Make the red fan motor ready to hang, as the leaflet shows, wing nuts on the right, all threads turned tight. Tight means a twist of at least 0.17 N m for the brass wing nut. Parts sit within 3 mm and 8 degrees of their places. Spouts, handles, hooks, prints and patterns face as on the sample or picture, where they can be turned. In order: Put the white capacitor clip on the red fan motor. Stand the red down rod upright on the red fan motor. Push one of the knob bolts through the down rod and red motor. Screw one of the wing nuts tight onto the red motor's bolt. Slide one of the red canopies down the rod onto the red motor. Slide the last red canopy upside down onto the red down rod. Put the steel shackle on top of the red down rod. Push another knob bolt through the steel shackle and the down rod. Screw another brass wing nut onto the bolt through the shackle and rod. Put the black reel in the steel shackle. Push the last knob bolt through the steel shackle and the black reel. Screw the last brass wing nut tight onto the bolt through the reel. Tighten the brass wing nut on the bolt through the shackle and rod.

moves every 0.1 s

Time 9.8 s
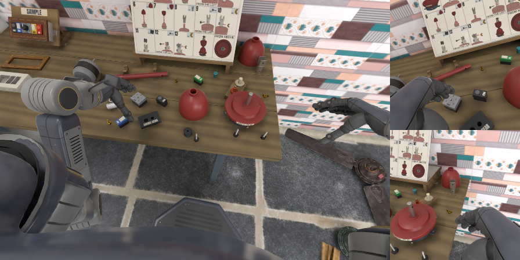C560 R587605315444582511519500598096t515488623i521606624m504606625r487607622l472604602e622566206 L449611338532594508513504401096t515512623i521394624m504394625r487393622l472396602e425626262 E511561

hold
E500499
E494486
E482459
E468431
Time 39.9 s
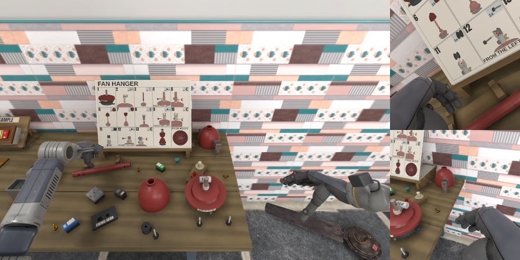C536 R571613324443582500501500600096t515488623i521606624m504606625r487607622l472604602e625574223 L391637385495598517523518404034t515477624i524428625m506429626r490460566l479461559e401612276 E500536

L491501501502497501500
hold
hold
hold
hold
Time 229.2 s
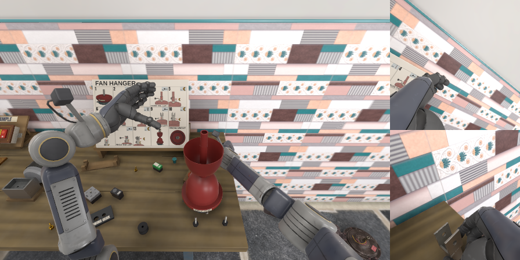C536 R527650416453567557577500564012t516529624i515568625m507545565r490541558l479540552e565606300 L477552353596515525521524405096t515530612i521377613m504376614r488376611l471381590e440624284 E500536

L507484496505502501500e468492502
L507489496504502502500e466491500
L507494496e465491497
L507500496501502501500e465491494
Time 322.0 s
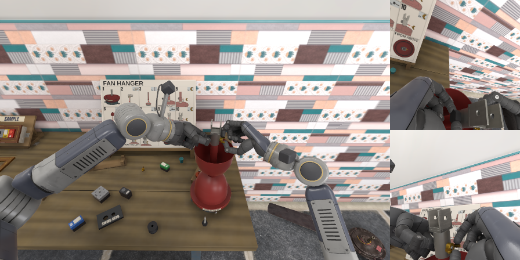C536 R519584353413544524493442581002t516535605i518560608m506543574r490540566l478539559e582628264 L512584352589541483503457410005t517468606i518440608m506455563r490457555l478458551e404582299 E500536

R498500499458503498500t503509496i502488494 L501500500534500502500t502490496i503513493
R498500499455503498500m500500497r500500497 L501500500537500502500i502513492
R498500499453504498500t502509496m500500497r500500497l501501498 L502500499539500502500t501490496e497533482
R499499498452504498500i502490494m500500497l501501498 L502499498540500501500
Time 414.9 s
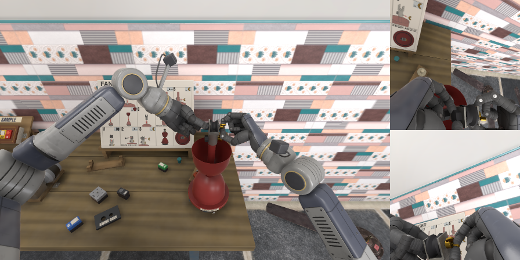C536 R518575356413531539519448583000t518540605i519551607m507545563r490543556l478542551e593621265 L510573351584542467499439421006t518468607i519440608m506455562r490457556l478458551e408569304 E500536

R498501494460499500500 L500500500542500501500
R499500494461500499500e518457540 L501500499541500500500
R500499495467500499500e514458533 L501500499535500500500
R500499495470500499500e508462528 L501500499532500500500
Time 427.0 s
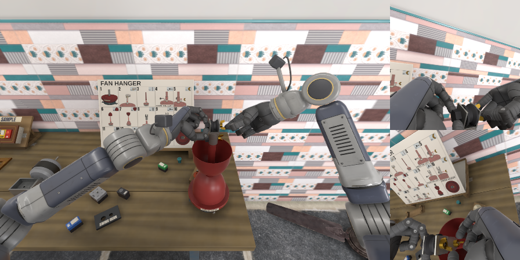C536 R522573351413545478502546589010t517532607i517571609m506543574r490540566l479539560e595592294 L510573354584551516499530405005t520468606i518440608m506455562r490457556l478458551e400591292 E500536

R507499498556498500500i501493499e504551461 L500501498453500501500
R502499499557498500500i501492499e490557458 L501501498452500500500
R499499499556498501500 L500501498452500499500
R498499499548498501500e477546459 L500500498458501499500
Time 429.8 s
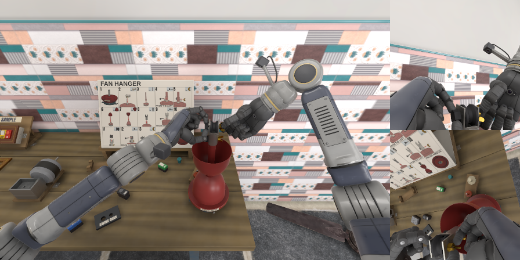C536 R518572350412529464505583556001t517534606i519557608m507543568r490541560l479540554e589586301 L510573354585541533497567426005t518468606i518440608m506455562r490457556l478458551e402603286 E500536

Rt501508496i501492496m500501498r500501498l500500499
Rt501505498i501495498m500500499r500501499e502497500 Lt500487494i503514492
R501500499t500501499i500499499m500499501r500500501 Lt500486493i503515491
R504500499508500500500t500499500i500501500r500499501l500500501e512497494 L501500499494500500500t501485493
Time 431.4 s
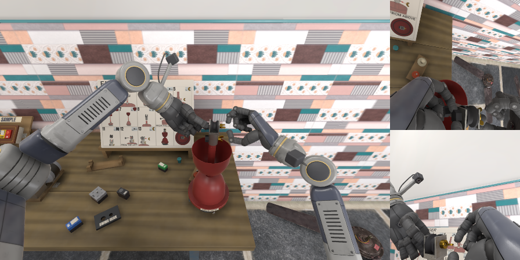C536 R522572353414536536499428570007t517531606i518562608m507543574r491540566l479539559e582628264 L510573351583538458497429430005t517467607i521440608m506455562r490457556l478458551e411567306 E500536

hold
hold
hold
R492498498500497500500t500505500i500495500 L500500498500497500500
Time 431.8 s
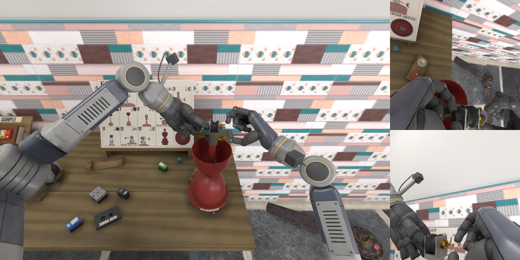C536 R521572353414536536499428569006t517531606i518562608m507543574r491540566l479539559e581628264 L510572351583538459497429429005t517467607i521440608m506455562r490457556l478458551e411567306 E500536

R485498498500495500500 L500500498500494500500t503487493i500514491
R489498498500496500500 Lt503488494i500513492
R496499498497498500500i500500499 L500499498502499500500
R499500499485500499500t501500499i501498499e506491512 L501499498513500500500
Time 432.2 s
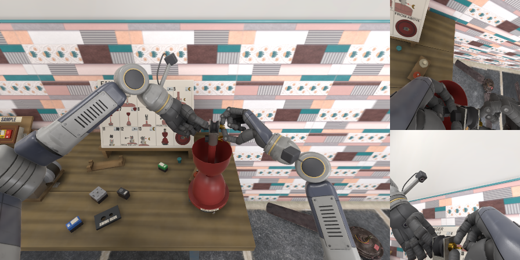C536 R518572353412537530496432573001t517535606i518559608m507543574r491540566l479539559e582627266 L510572351585539464501432427006t518468607i518440608m506455562r490457556l478458551e410567305 E500536

R499500499471501499500t501501499i501496498m500500498r499501498l500500498 L500500499525500501500t503490495i501511494
R499499499464502499500i501495498m500500497 L500501499531500501500e482504488
R499500499456502499500t501503498i500494498r500500497l500500497 L500501500538499501500
R499501500447502498500t502504498i501494498m500500497r500500497 L500501501544499501500
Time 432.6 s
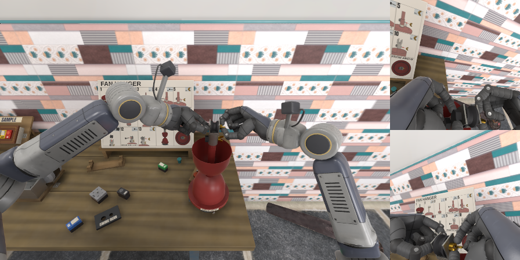C536 R518573352413549505497485599001t517535606i518558608m507543571r490540563l479539557e590615279 L510573352584553490501478402006t519468606i519440608m506455562r490457556l478458551e402569300 E500536

R500501500446502498500t502505498m500500497l500500498e516443543 L500501501545500501500e483518484
R500500499451502498500t501505498i501493497m500500497r500501498l500501498 L500500500542500501500
R500500498453502498500t501506498i501492497m500500497r500501498l500501498 L500500499540500501500
R499500499452501498500i501492496m500500497r500501497l501501498 L501500499541500501500
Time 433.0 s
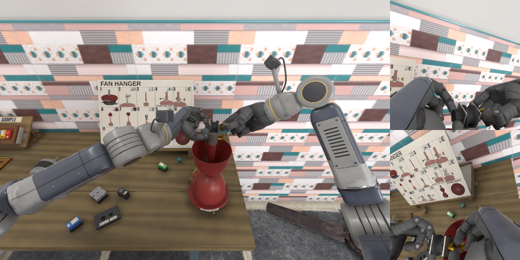C536 R518572351414541471500558581001t517535606i518558608m507543568r490541561l478540555e593593295 L510573353584550523500541409006t519468606i519440608m506455562r490457556l478458551e397582293 E500536

R499500499454501498500l500501498 L501500499540499501500e514567478
R499499498471501499500t501507497m500501498r500501498 L501500499526499500500
hold
R500500498499500500500 L501500499
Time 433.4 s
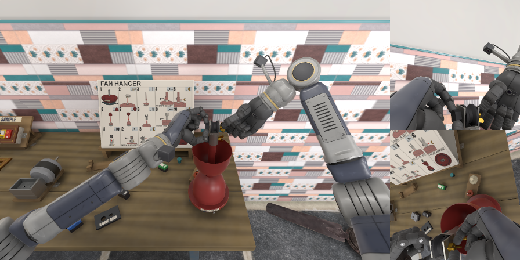C536 R518572350414529459502583556001t517535606i518558608m507544565r490542558l478541553e589585301 L510572354584540537501567426006t519468606i519440608m506455562r490457556l478458551e401600287 E500536

Ri502491495 L501500499500500500500
R499500499
Ri501492496r500500499 Lt501488495i502512493
Rt500502499i500497498e504496499 Lt501486493i502515491
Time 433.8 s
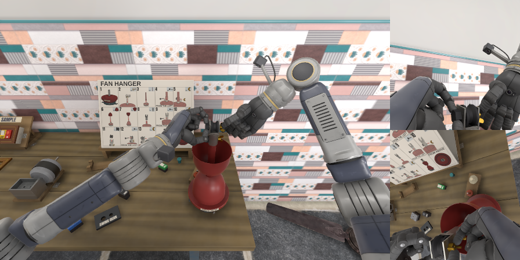C536 R518572350414529459502583556001t517535606i518558608m507544565r490542558l478541553e589585302 L510572354584540537501567426006t519468606i519440608m506455562r490457556l478458551e401601287 E500536

R501500499503500500500t500499500i500501500r500500501e509495496 L501500500498499500500t501485493
R507500499519500501500t500498500i500502500r500500501e518505487 L501500500484500500500i501515490
R513500500538499501500t500496500i499504500e523521476 L501501499468500499500
R513500499546498501500t500498500i499504500m500500501l500500501e514537472 L500501499461499499500
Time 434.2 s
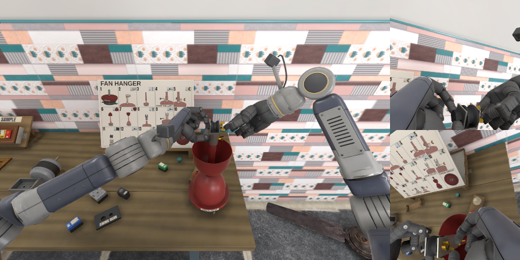C536 R521573351414542472500556583006t517532606i518560608m507544565r490542559l478541553e596588296 L510573353584549523501540409005t519468607i518440608m506455562r490457556l478458551e398588291 E500536

R509499499547498501500m500499505r500500502l501498503 L500501500459499499500e497444516
R504500500547498502500m500500506 L499501500459500499500e509467515
R501500500551498502500t501500501m499500506l500499502 L500501499456501499500
R500499499554498502500m499500504r500500502l500500502 L501501498453501499500
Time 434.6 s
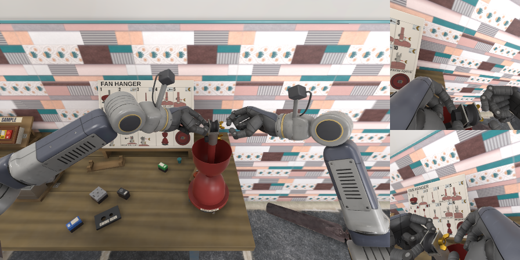C536 R523573353413550505496483598007t517532606i518563608m506544572r490542561l478540556e595609281 L510574353584552489502476403005t519468607i518440608m506455562r490457556l478458551e400570298 E500536

R498499499548499502500l500500502 L501500497458501499500
R497500499541499501500m500500502r500500502 L501500497465500499500
R495500499536499501500r500500502l500500502e484518484 L500500497470500499500e517493511
R496500500524499501500e485515486 L500499498480500499500
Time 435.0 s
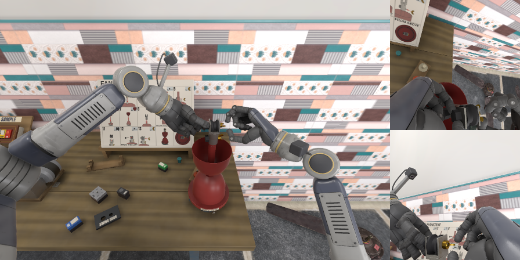C536 R522572354413539529495434575007t518531607i518563608m506543574r490542563l478539558e585625267 L510572351585540466501434425005t519468607i518440608m506455562r490457556l478458551e408565305 E500536

Rr500500502 L500499499
Rl501500501
R500500498500500500500r500499501
hold
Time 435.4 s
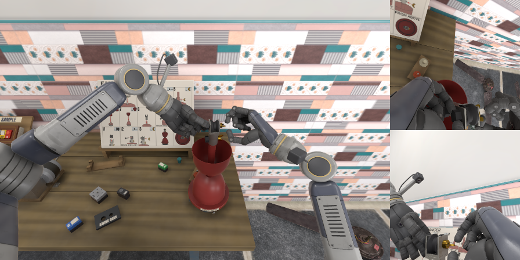C536 R522572354412536532496428569007t518531607i518563608m506544574r490542565l479539559e581628266 L510573351585538463501429429005t519468607i518440608m506455562r490457556l478458551e409565305 E500536

Rt500502500i501497500r500499501 Li503514492
R493499500500502500500t500505500i501494500 L500500499500502500500t500487493i503513492
R486499501500504500500 L500500500500504500500
R488498500500503500500i500496499 L500499500500503500500t500489494i502512493
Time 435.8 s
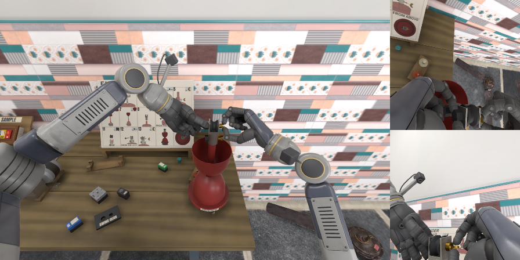C536 R519572354414536535499428569000t518536607i519556607m506544574r490541566l479539559e580628266 L510573351584538461499429429005t519468607i522440608m506455562r490457556l478458551e410565305 E500536

R493500499499501500500 L501499498501502500500t500490495i499511494
R496501498487500500500t500501500e502494510 L503498497511501499500
R497501498472500500500t500499499i500498500 L503499498524501499500
R497500498464501500500t501503497i501495498m500500497r500500498l500500498 L502500498531500500500
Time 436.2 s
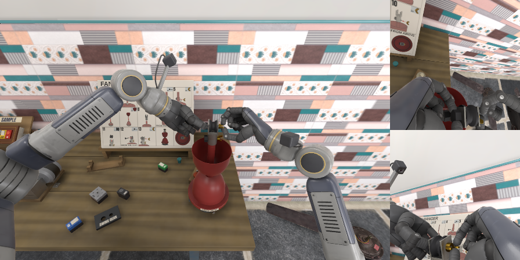C536 R518572354413542528499443582000t517536606i519556606m506544574r490541566l479539559e582625270 L510573352584544467498443418006t518468606i520440608m506455562r490457556l478458551e407567304 E500536

R497500498455502500500t502508495i502491496r500500497 L502500498538500500500
R497501498447502500500i501493497m500500497l501500497 L502501499545500499500e478517482
R498500498445502500500i500496499m500500497r500500497 L501500499547500499500
R498499497446502500500t501504499i499499501m500500497r500500497l501500498e507447539 L502500497546501500500
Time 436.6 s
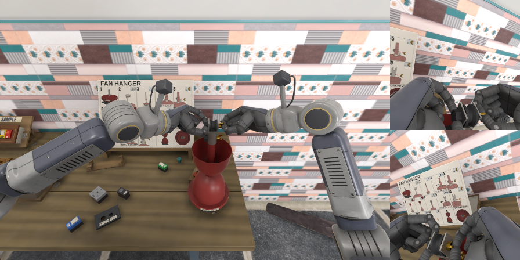C536 R518573352413548490503524597000t517539604i520551604m506544570r491540562l480539556e590606289 L510573354584554504498511401006t519468606i520440608m506455562r490457556l478458551e398573297 E500536

R499499497447502500500t501501500i500501501m500500497l500500498 L502500497545501499500
R499499496447501500500t501500501i500502502m500500497r499500497l500500498 L503499497545501499500
R498499496454501500500i499503502m500500497l500500498e496461521 L503499497540501499500
R498499497474500500500t501499501i499504503m500501499r499501499l500501499e502474510 L502500497523500500500
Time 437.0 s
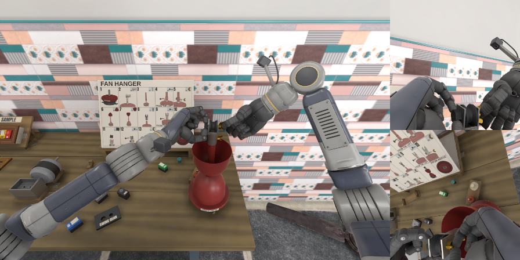C536 R518572351412531464504581559000t517539605i520551605m506544566r490540559l479540554e589588300 L510573354585541533498565424006t519468606i520440608m506455562r490457556l478458551e400598287 E500536

R499499497491500500500m500500501l500501500 L503500496508500500500
Rt501499501m500500503r500501502l500500501
Rt501499501i500501502m500499503r500500503l500499502
Rm500500503r500500503l500499502
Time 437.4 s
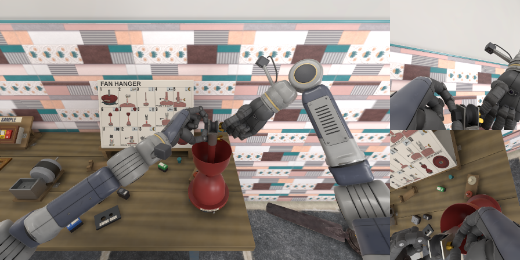C536 R518572350412529463504583556000t517538605i520552605m506543569r490541561l478540555e589586301 L510573354585541534498567426006t519468606i520440608m506455562r490457556l478458551e401602286 E500536

Rt501498501m500500503l501500502
Ri499501502r500500502l501500502
Rm500500502
Lt501488495i501513493
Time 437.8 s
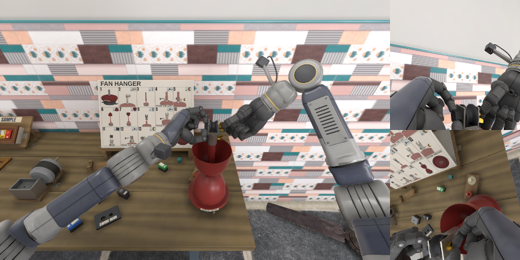C536 R518572350412529463504583556000t517537605i519551606m506543571r490541563l479539557e589586301 L510573354585540534498567426005t518468606i520440608m506455562r490457556l478458551e401602286 E500536

R499499498t501498501i499504502r500500501l500500501 Lt502486493i502515491
R500499498503499500500t501496501i499507502m500500502r500500502l500500501 L502500498498500500500
R506500498520499499500t501495501i499510502l500500502 L502500499483500500500t502485493
R512501499541498499500t500495501i498509502m500500502 L502500499465500500500
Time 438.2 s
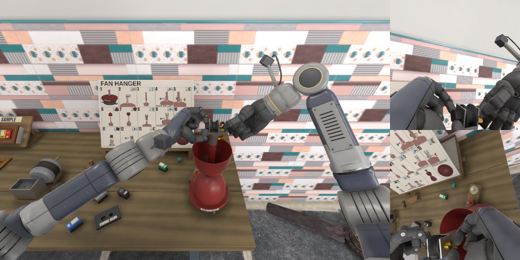C536 R520573351412537469504569572003t518533606i519559607m506543573r490541565l479539559e591588299 L510573354585546526498552415005t519468606i518440608m506455562r490457556l478458551e400597288 E500536

R513500499550498500500i499507501 L501500499457500501500
R509499498551498500500t500499500i500502500r500499501e508543466 L500501499457500501500e501450520
R504499499552498499500e499548462 L500501499456500501500
R501499499555498499500i500499500e485555457 L500501498453500501500
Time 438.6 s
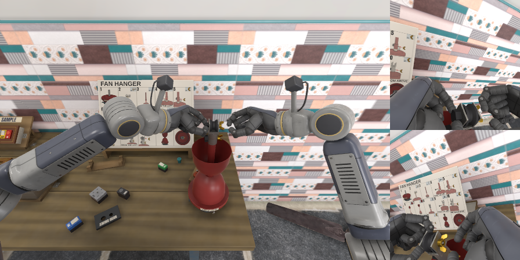C536 R523573352414550498502506600006t518532606i518563608m507543574r490540566l479539560e594607284 L510573353584554496498496400005t519468606i518440608m506455562r490457556l478458551e399573298 E500536

R499499499553498500500 L500500497454500500500
R497500499545499500500e477540462 L501500497461501500500
R496500500538499500500 L501500498467501500500
R496500500532499500500 L500500497473500500500
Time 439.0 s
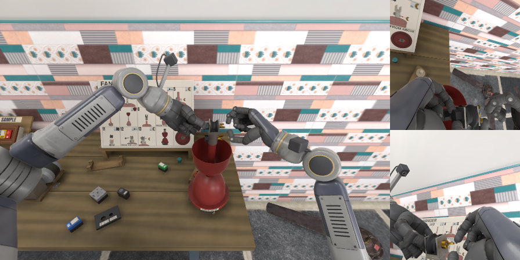C536 R522572353414539532499435576006t518532606i518562608m507543574r490540566l479539560e585625267 L510573351584540463497435424005t519468606i518440608m506455562r490457556l478458551e408567304 E500536

R498500500518500500500 L500499498485500500500
hold
hold
L500500498
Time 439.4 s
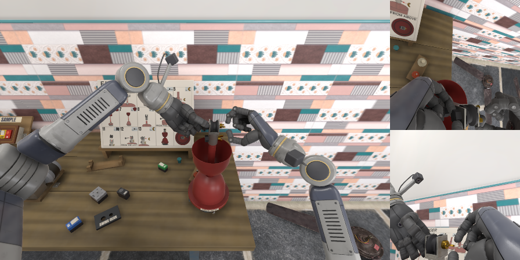C536 R522572353414536536499428570006t518532606i518562608m507543574r490540566l479539560e581628264 L510573351583537460497429429005t519468606i518440608m506455562r490457556l478458551e411566306 E500536

hold
hold
R491499500500499500500t500501500i500498500
R484499501t500505500i501495500 L500500499500499501500t501487493i503514491
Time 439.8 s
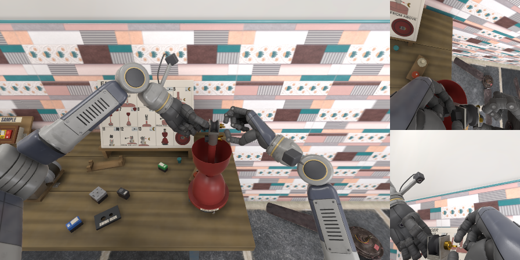C536 R519572354414536535498428570005t518532606i518561608m507543574r490540566l479539560e581628265 L510573351584538460498429429005t519468606i518440608m506455562r490457556l478458551e410566306 E500536

R488499501 Lt501487494i503513492
R496499499498500500500 L500500499502499500500t500490495i502511494
R498500498485500500500t500498500i500499500 L501499499513500499500
R499500498471500500500t500502498i500496498m500500499r500501498l500500499 L501499498525500500500
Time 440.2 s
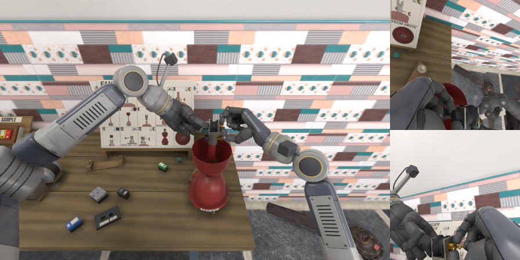C536 R517572354413541529499440580002t517534607i519559608m507543574r490540566l479539560e582626268 L510573351584543466498439420005t518468606i518440608m506455562r490457556l478458551e409567305 E500536

R499500498464501500500t501507496i501492496m500500497r500500497l500500497 L500500499531500500500
R499501499455502500500t502509495i502491495l501500497 L500501500538500500500e480512485
R499501499447502500500m500500497r500500497 L500501501545500500500
R499500498445502500500t502508496i502490495m500500497r500500497l501501498 L500501500547500500500
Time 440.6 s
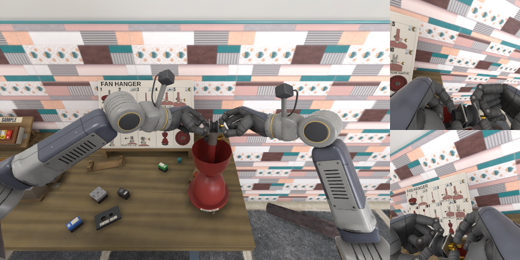C536 R517573353413550498501507600001t518535605i520558608m507544571r490540563l479539557e591610284 L510573353584554496498496400005t518468606i518440608m506455562r490457556l478458551e400572299 E500536

R499500498447502500500m500500497l501500498 L500501499545500499500e491536483
R500500498449502500500m500500497r500500497l500500498 L501500499544500499500
R500500497448502500500i501490494m500500497l500500498e491459528 L501500499545500500500
R499499497456501500500e493465520 L501500499538500500500
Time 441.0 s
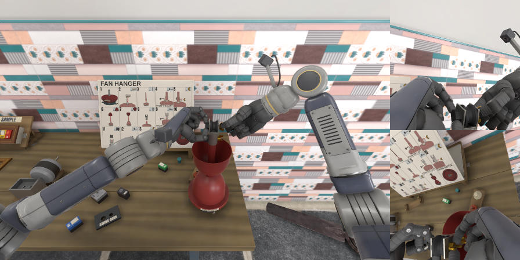C536 R517572351412534466503575566001t517535605i520558608m507544567r490540560l479540554e590590299 L510573354584545530498558419005t518468606i518440608m506455562r490457556l478458551e399593290 E500536

R499499497477500500500m500500497r500501497l500501498 L501500498521500500500
R500499497494500500500
hold
Rm500501498r500501499l500501498
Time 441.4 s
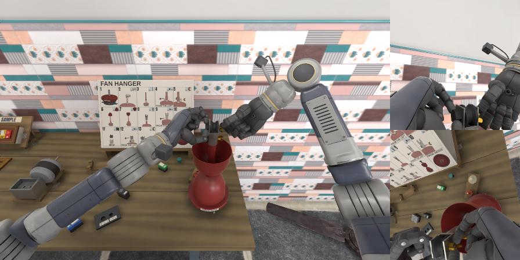C536 R517572350412529462503583555001t517535605i520558608m507544564r490541557l478541552e589585301 L510572354584541535498567426005t518468606i518440608m506455562r490457556l478458551e401601286 E500536

R499500499 Li502512493
R500500499t501503499i500496498m500500499l500500499 Lt501486494i503515491
R502500499t500499500i500501500m500499501r500499500l500499501 Lt501486493
R507500499516499500500t500498500i500502500 L500500500486499499500
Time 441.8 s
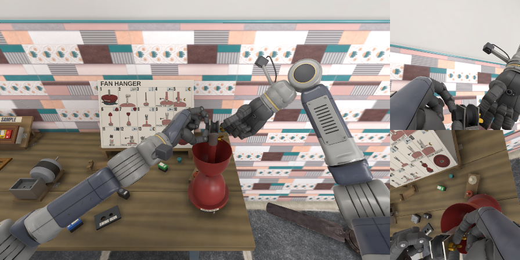C536 R518572350412530463503581559002t517534606i520559608m507544564r490541557l478541551e589585301 L510573354585541533498565424005t518468606i520440608m506455562r490457556l478458551e401602286 E500536

R513500500538499500500t500497501i500503500 L500500500468500500500t500487494i501514491
R514500499550499500500t500498500i500503500m500500501r500500501l500500501e518536469 L501501499458500500500
R509500498551498499500i499502500m500500505r500500503l500500502e511541466 L500500499456499501500t501486493i499515491e500448521
R504500499551498499500m500500506r500499504l501499505e499548464 L500500499456500501500t503485492i494514491
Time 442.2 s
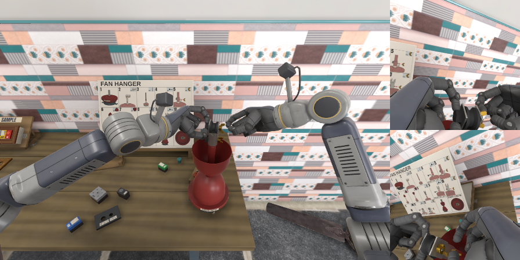C536 R523573352414549491501521598005t517532606i519562608m507543567r490540559l478540553e595600289 L510573353584554504499508400005t515467607i523440608m506455562r490457556l478458551e398579295 E500536

R501500500554498500500t500500501i498501500m500500506r500500506e487556459 L500500498454501500500
R499499499554498500500m500500505 L500501498453500500500
R498499499547499500500i499500500m500500504l500500502e476544460 L501500497459500500500
R497500500540499501500r500500502l500500502 L501500497466501500500
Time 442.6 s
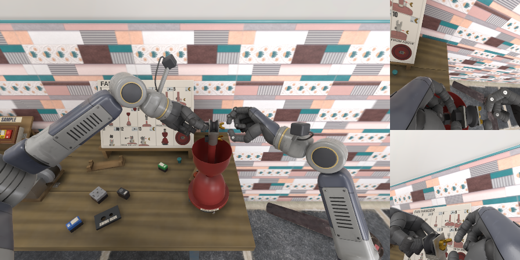C536 R523573353414546523499454589006t517532607i518562608m507543573r491540564l479539557e588622271 L510573352584547473499451413005t517467607i519440608m506455562r490457556l478458551e406568303 E500536

R495500499534498501500r500500502 L500500497471501500500
R497500500520499500500 L500500498483500500500
R499500500507500500500l500500501 L500499499495500500500
Lt504485492
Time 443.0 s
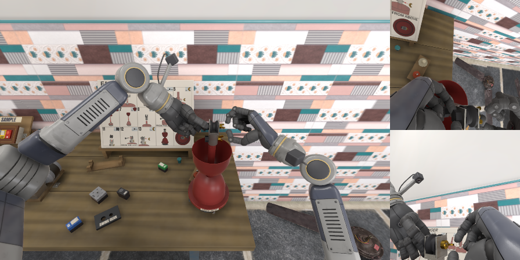C536 R522572353413536535498428569006t517532607i518562608m507543574r491540566l479539559e581628265 L510573351584538460499429429005t517467607i519440608m506455562r490457556l478458551e411567306 E500536

hold
hold
hold
hold
hold
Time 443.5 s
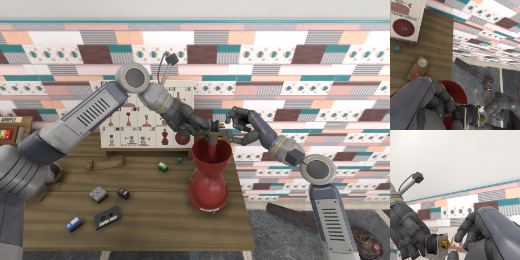C536 R521572353413536535498428570006t517532607i518562608m507543574r491540566l478539559e581628265 L510573351584538460498430429005t519468607i519440608m506455562r490457556l478458551e411567306 E500536

R491499500t500505500i501495500e503498504 Lt502486493i503514491
R485498501500499500500 L500500499500499500500t501487494i502514492
R489498500
R496500499498500500500t500499499i500499499 L500500499502500500500t501490495i502511493
